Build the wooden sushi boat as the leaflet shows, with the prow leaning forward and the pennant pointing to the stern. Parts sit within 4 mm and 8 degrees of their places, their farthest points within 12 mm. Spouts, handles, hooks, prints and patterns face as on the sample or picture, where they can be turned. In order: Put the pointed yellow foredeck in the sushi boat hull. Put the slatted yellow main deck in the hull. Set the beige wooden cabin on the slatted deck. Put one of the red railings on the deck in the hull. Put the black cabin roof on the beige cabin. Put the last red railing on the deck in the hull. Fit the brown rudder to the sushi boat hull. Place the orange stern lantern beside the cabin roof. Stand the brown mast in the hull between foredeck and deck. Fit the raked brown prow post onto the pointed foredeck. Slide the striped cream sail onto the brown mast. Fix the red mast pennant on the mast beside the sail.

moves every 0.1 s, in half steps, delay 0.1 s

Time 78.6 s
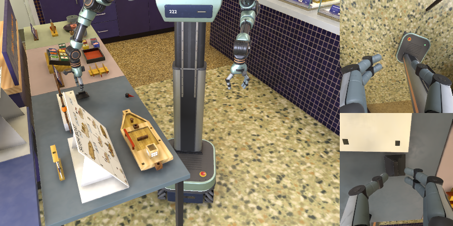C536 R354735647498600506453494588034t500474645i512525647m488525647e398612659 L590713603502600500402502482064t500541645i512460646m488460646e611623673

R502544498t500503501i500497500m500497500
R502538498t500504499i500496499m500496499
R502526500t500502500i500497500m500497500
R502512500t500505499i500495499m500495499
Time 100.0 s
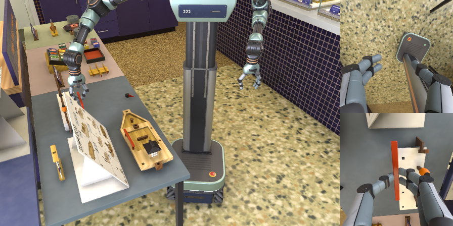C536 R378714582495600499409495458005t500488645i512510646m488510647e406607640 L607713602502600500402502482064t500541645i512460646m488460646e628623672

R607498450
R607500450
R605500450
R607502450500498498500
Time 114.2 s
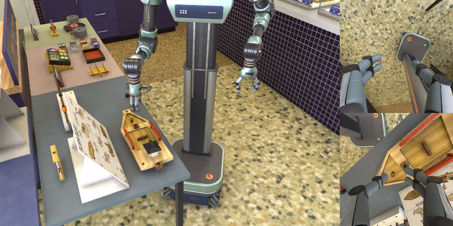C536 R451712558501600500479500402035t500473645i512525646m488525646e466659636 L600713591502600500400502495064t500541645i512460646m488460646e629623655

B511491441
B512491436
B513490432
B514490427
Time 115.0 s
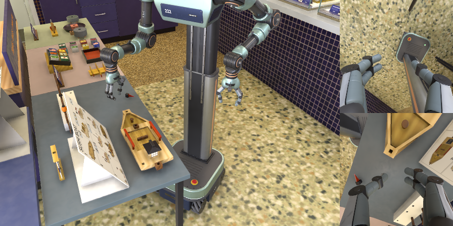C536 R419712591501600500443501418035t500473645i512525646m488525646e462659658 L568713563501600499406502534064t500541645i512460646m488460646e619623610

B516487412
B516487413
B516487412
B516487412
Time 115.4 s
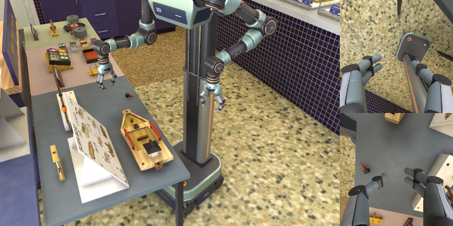C536 R405712617501600500424501435035t500473645i512525646m488525646e464659671 L543713553501600499418502557064t500541645i512460646m488460646e604623585

B516488412
B516488413
B515488415
B515488418
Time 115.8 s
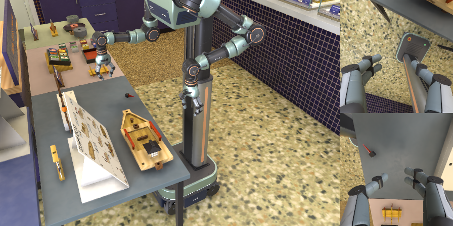C536 R399712646501600500410501456035t500473645i512525646m488525646e470659683 L516713549501600499434502575064t500541645i512460646m488460646e584623565

B515488420
B514489424
B513490429
B512490433
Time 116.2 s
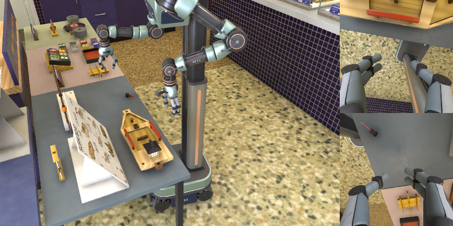C536 R400712673501600500402501478035t500473645i512525646m488525646e477659693 L492713552501600498453502588064t500541645i512460646m488460646e562623552

B512491438
B511492443
B510493447
B508494454
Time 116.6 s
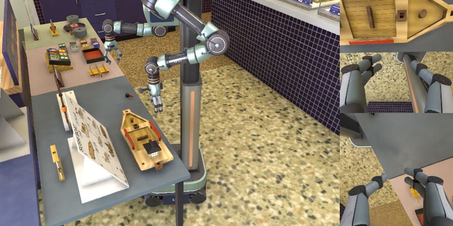C536 R405712693501600499400501495035t500473645i512525646m488525646e484659699 L474713558500600498470502595064t500541645i512460646m488460646e543623546

B507495461
B506495468
B505496474
B504497481
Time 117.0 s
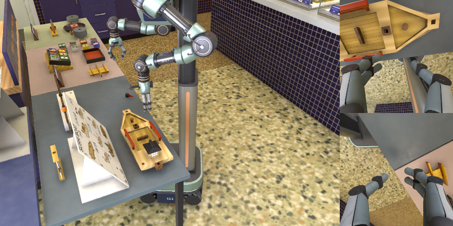C536 R409712705501600499400501506035t500473645i512525646m488525646e488659702 L463713563500600498480502598064t500541645i512460646m488460646e532623544

B503499488
hold
hold
hold
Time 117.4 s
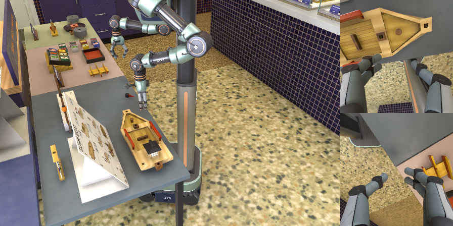C536 R411712708501600499400501509035t500473645i512525646m488525646e489659702 L460713565500600498483502599064t500541645i512460646m488460646e530623543

hold
hold
hold
hold
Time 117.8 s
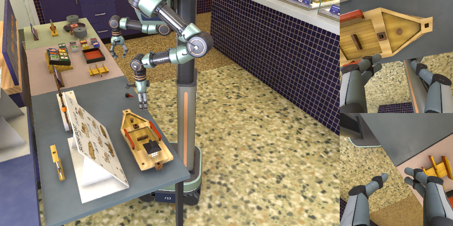C536 R411712708500600500400501509035t500473645i512525646m488525646e489659702 L461713564500600498483502599064t500541645i512460646m488460646e530623543

L500498500500510502500t500491500i500508500m500508500
L498494500500522502500t500488500i500512500m500512500
L494492501501540504500t500488500i500512500m500512500
L487490505503556506500
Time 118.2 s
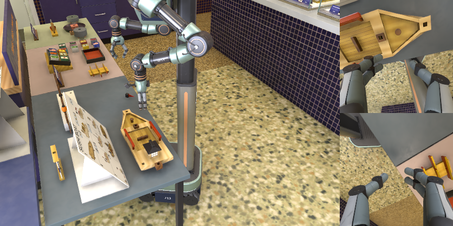C536 R411712708500600500400501509035t500473645i512525646m488525646e489659702 L460713564499600499494501600049t500533645i512467646m488467646e530623542

L475492507505564507500t500493499i500505499m500505499
L463492511505570507500t500497500i500503500m500503500
L450496513505570507500t500495499i500504499m500504499
L438500518507572507500t500487496i500510498m500510498
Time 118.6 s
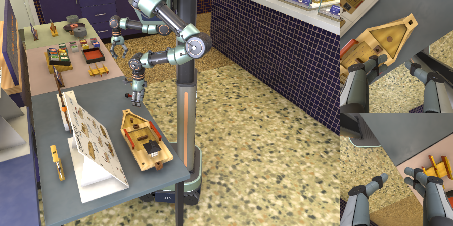C536 R411712708500600500400501509035t500473645i512525646m488525646e489659702 L454711566494600504540499592036t500526645i512474646m488474646e526625538

L426504520507572505500t500498500i500501500m500501500
L417506524509574502500t500492498i500506499m500506499
L421506523509572502500t500506503i500497502m500497502
L428508519509570502500t500505502
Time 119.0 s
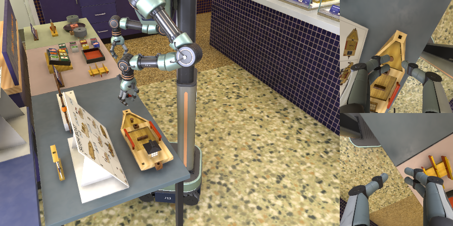C536 R411712708500600500400501509035t500473645i512525646m488525646e489659702 L439712571495599512580496560023t500519643i512479645m488479645e513638539

L434508518508572501500
L438506516510572498500
L437506514510574498500
L437506510510574498500
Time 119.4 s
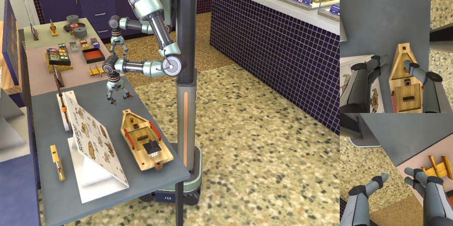C536 R411712708500600500400501509035t500473645i512525646m488525646e489659702 L425714574504598519599494513031t500525646i512476647m488477647e496650543

L439506509507572497500
L438506507507572497500
L438506507505574495500
L444506504505568495500
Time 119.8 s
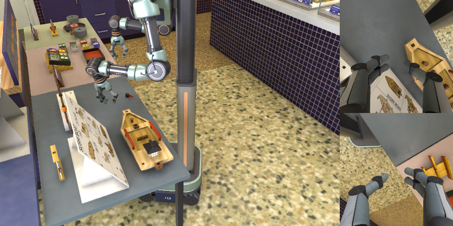C536 R411712708501600500400501509035t500473645i512525646m488525646e489659702 L412716576517597520592492461031t500525646i512476647m488476647e478657552

L464502505503544495500
hold
hold
L506498497500500502500
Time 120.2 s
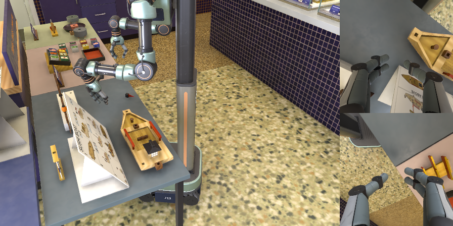C536 R410712708501600499400501509035t500473645i512525646m488525646e489659702 L405716577525596516578490439031t500525646i512476647m488476647e470659557

hold
hold
L474502501502530498500
L447506502501558494500
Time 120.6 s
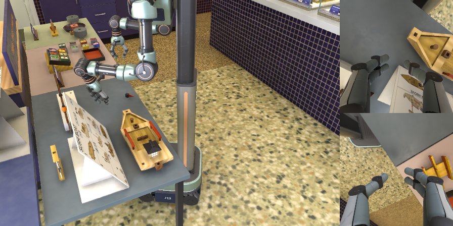C536 R411712708501600500400501509035t500473645i512525646m488525646e489659702 L405716577525596516577491437031t500525646i512476647m488476647e468659558

L435506502501572492500
L437506500501574492500
L440504497501574492500
L440504497499572492500
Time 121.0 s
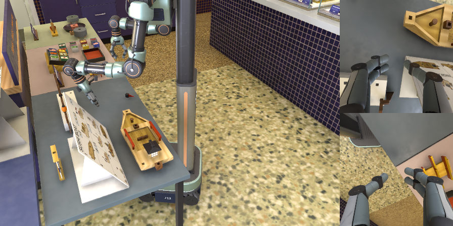C536 R410712708501600499400501509035t500473645i512525646m488525646e489659702 L392718576535594502536488407031t500525646i512476647m488476647e449658569

L440506495499572492500
L435506492497572493500
L427508489495570495500
L418510487495570495500
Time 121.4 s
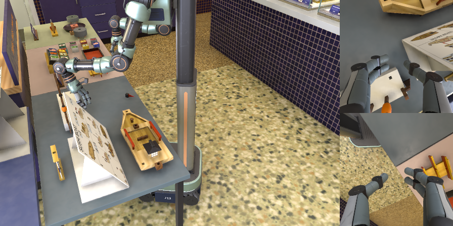C536 R411712708501600500400501509035t500473645i512525646m488525646e489659702 L379720575537591481485486402031t500525646i512476647m488476647e433652578

L422512488495572495500
L435512490493572495500
L448514493493574497500
L460514493493572497500
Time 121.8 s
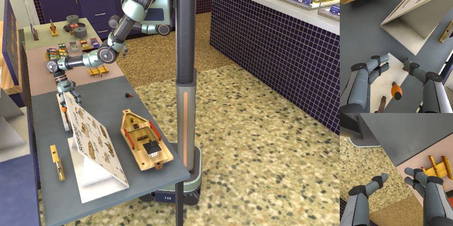C536 R410712708501600500400501509035t500473645i512525646m488525646e490659702 L363722572526588461438484423031t500525646i512476647m488476647e422645583

L475514495492570499500
L485512497492562499500
L496510499494548501500
L500506500496532501500
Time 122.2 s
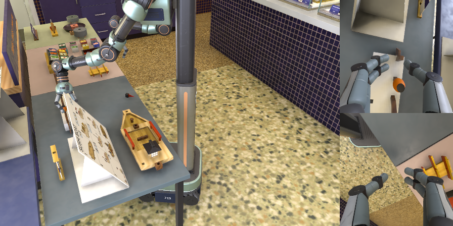C536 R411712708501600499400501509035t500473645i512525646m488525646e490659702 L356725571505586449410482461031t500525646i512476647m488476647e428648586

L502502498498516500500
hold
hold
hold
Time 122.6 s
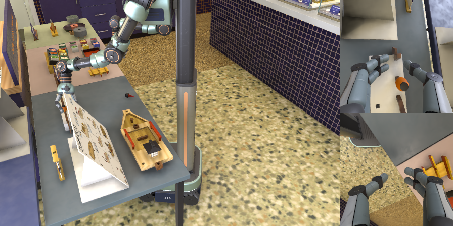C536 R411712708501600499400501509035t500473645i512525646m488525646e489659702 L356726571499585448406482471031t500525646i512476647m488476647e430649587

hold
L504498499
L504502497
L505506493500498502500
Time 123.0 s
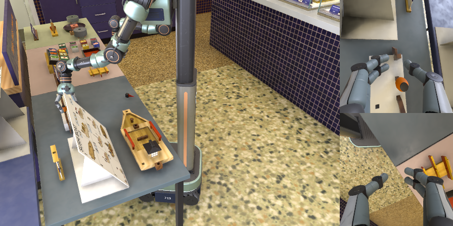C536 R411712708501600499400501509035t500473645i512525646m488525646e489659702 L356726571499585448406482471031t500525646i512476647m488476647e430649587

L503518485
L504532477
L503538473
L503536475
